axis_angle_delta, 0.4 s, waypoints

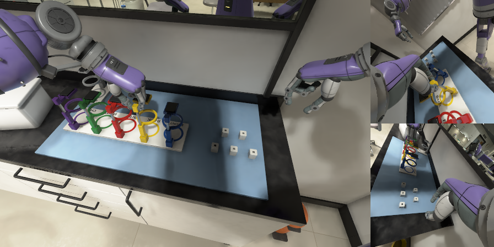R 349 -372 203, 0 0 -100, 83 55 0, 17, tips 15 24 124, 16 69 125, 6 44 74, -10 40 66. L 468 34 176, 11 -5 -99, 41 91 0, 3, tips 15 -34 124, 16 -58 125, 7 -46 63, -10 -43 56. Base. Head -14 49. Camera 105 -18 495, 64 -15 -75, -23 -97 0

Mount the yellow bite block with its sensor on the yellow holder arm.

right position: 0.0 0.0 0.0; gripper: 1.7; thumb: 0.0 0.0 0.0; index: 0.0 0.0 0.0; middle: 0.0 0.0 0.0; ring: 0.0 0.0 0.0
left position: 0.0 0.0 -0.9; rotation: -0.13 -0.93 -0.33 0.1; gripper: 0.0; thumb: 0.2 -1.6 -0.6; index: 0.3 1.4 -0.6; middle: 0.0 0.1 0.1; ring: 0.0 0.0 0.0
base: 0.0 0.0 0.0
